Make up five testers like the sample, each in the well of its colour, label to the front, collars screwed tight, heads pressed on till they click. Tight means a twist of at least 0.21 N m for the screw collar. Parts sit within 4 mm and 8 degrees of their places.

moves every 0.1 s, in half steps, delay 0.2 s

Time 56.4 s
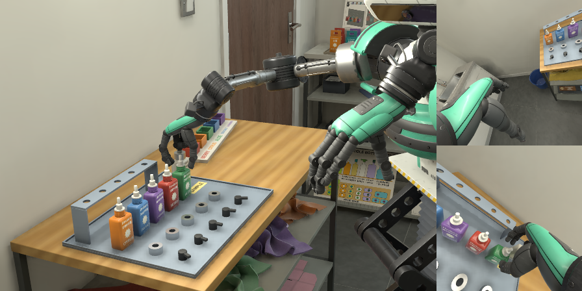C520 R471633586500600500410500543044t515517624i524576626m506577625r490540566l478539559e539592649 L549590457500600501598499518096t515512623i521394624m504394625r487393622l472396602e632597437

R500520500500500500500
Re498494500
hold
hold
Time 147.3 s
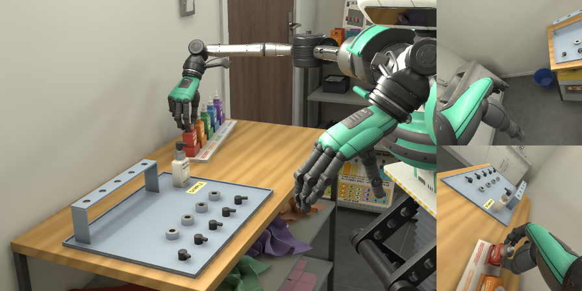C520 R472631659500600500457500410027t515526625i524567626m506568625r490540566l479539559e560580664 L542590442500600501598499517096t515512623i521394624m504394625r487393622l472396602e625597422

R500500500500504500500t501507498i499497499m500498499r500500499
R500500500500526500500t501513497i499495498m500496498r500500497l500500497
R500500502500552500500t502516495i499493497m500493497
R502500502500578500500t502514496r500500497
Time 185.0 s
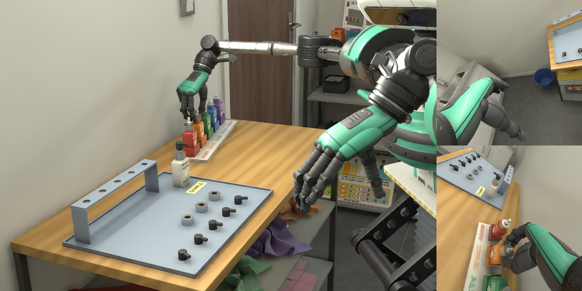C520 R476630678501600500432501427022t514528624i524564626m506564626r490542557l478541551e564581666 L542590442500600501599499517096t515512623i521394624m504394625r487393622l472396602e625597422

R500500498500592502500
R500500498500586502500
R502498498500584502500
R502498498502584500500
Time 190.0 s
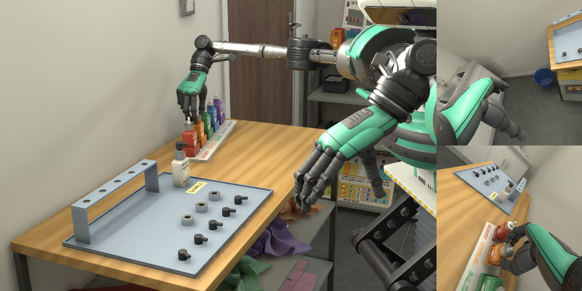C520 R477630677500600500457500410031t515524624i524570625m507570625r490540566l479539560e556582661 L542590442500600501598499517096t515512623i521394624m504394625r487393622l472396602e625597422

Ri500496500m500495500
Rt500499500i500496500m499500500
R500500500t500502499i499500500m500498499
R500500500500512500500t500509498i499498499m500496498r500500499l500500499
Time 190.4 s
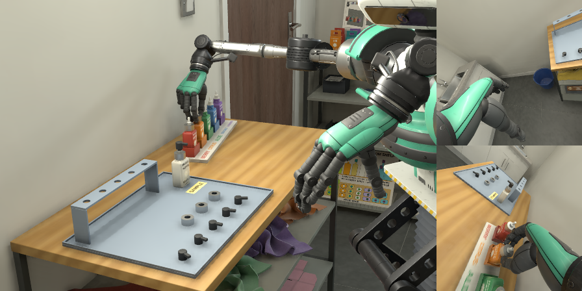C520 R477630677500600500457500410024t515526625i524566625m507566626r490540566l479539560e556582661 L542590442500600501598499517096t515512623i521394624m504394625r487393622l472396602e625597422

R500500502500536500500t501512497i499497499m500494498r500500497l500500497
R502500502500566500500t501512497i499496499l501500497
R502500500500592500500t501512497i499495499m499493498r500500497
R504500501500602502500t501513497i499494498m499492497r500500497l501501497
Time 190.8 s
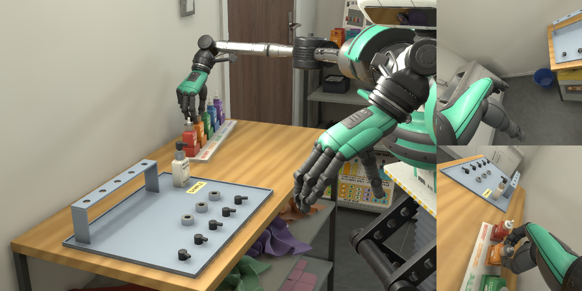C520 R476630678501600500442501419023t515528624i524566625m507566625r490540564l479539558e561582664 L542590442500600501599499517096t515512623i521394624m504394625r487393622l472396602e625597422

R502500498499596504500i499493498
R502500498500588502500m500492497r500500497
R500500498500586500500i499494499r500500497l500500498e537482507
R500500500502584500500l500500498
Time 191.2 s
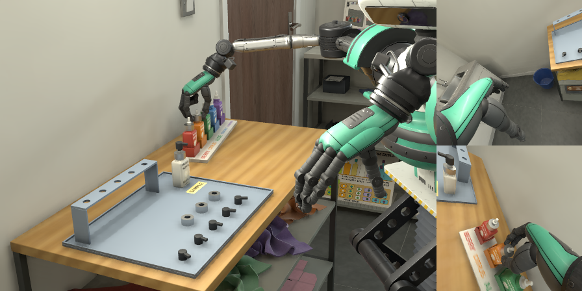C520 R477631677501600500403501476022t515528624i524565625m506565625r490540561l479540555e580574672 L542590442500600501598499517096t515512623i521394624m504394625r487393622l472396602e625597422

R500500500502584502500
R500500500502590502500r499501498l500501498
R500500500500598500500
R500500500500606500500
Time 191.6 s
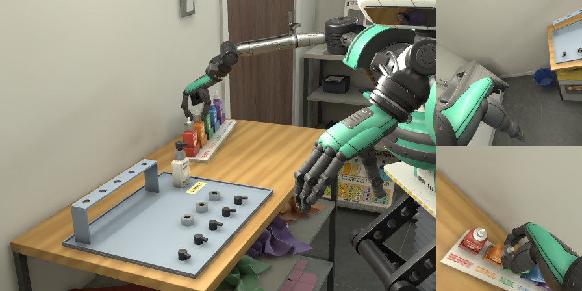C520 R477631677500600499407500537022t515528624i524565625m506565625r491540558l479540553e585572673 L542590442500600501598499517096t515512623i521394624m504394625r487393622l472396602e625597422

R500500500502612500500r500502499l500501499
R500500500502614498500
R500500500500614498500e402546457
R500500498500612498500
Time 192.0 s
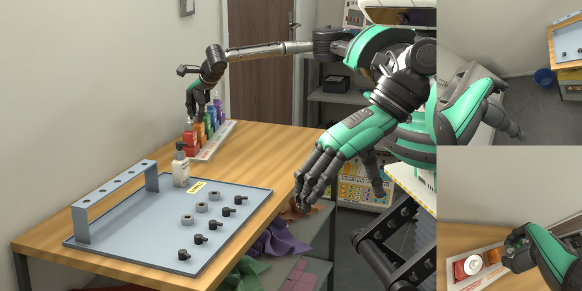C520 R477631677499600499460500592022t515528624i524565625m506565625r490542556l478541551e575577671 L542590442500600501598500517096t515512623i521394624m504394625r487393622l472396602e625597422

R500500498502608498500
R501500496501572496500
R501500496501528496500
Rt502511497i499495498m500494498r500501500
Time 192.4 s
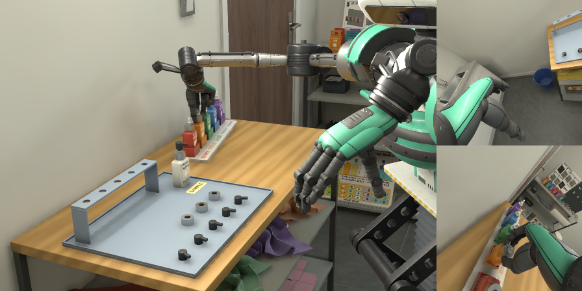C520 R477631677499600500536501593022t515528624i524565625m506565625r490542556l478542551e556586661 L542590442500600501598499517096t515512623i521394624m504394625r487393622l472396602e625597422

R504498501500500500500t502509498i499496499m500495499
R502498500
Rt501509498
Rm500494498
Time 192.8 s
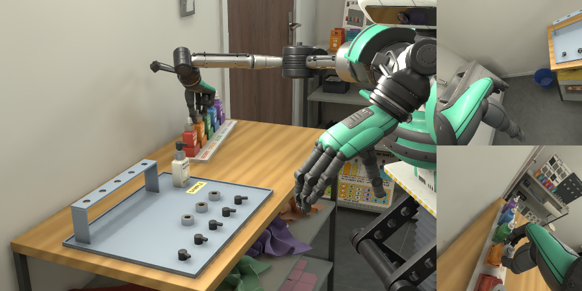C520 R477631677500600500541500591022t515528624i523566625m506566626r490543556l478542551e552587658 L542590442500600501599500517096t515512623i521394624m504394625r487393622l472396602e625597422

hold
hold
R500498500
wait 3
Rt500505499i500498499m500497499
R500498500500496500500t500501500i500499500m500499500
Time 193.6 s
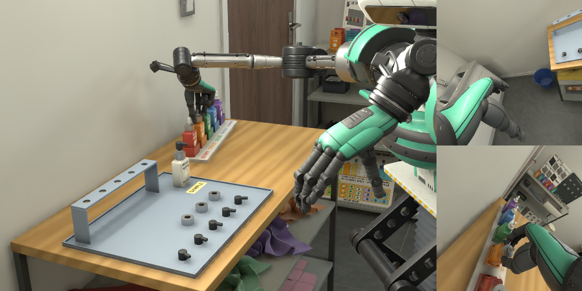C520 R477631677500600500540500591023t515528624i523566625m506565626r490543556l478542551e552587658 L542590442500600501599499517096t515512623i521394624m504394625r487393622l472396602e625597422

R500498500500476500500t500499500i500501500m500501500
R502498500500452500500t500499500i500502500m500502500
R502498500500424500500t500498500i500503500m500503500
R500498500500402500500t500497500i500503500m500503500
R502500500498390500500t500494500i500505500m500506500r500499502l500499501
